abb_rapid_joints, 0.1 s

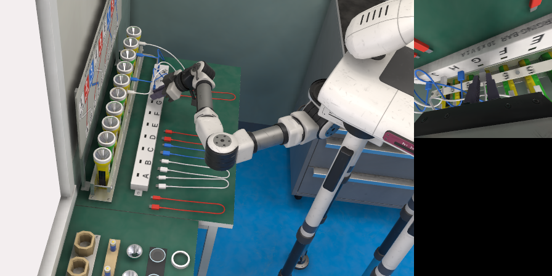R joints -65 90 95 120 137 75 -81, 808 85 853, 68 22 -70, -30 95 0, 15. Torso joints 561. Base. Camera 24 1297 2285, 28 -60 -75, -84 -53 12
MoveAbsJ [-65.3,90.0,95.0,120.4,137.4,74.7,-80.8], vmax, fine, tool0;
g_MoveTo 15.0;
Set_torso [561.2];
Set_base [0.0,0.0,0.0];

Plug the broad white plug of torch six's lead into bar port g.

MoveAbsJ [-64.3,89.8,95.2,120.3,138.3,76.7,-82.9], vmax, fine, tool0;
g_MoveTo 0.4;
